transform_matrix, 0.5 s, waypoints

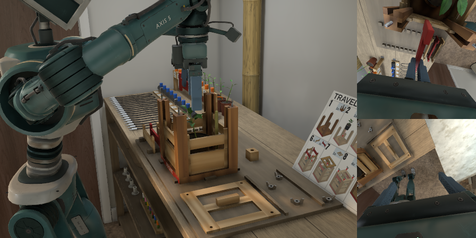R 423 -299 396, 0 0 -100, 0 -100 0, 110. L 427 297 277, -9 25 -96, -95 -31 1, 7. Base. Camera 375 -1131 638, 1 94 -33, 100 -3 -4
right matrix: 1.000 0.001 -0.005 0.423 0.001 -1.000 -0.003 -0.299 -0.005 0.003 -1.000 0.396; gripper: 0.110
left matrix: 0.295 -0.951 -0.090 0.427 -0.918 -0.308 0.251 0.297 -0.267 0.008 -0.964 0.277; gripper: 0.007
base: 0.000 0.000 0.000

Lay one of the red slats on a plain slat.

right matrix: 1.000 0.001 -0.005 0.423 0.001 -1.000 -0.003 -0.299 -0.005 0.003 -1.000 0.395
left matrix: 0.295 -0.952 -0.086 0.529 -0.918 -0.307 0.251 0.183 -0.265 0.004 -0.964 0.326; gripper: 0.000
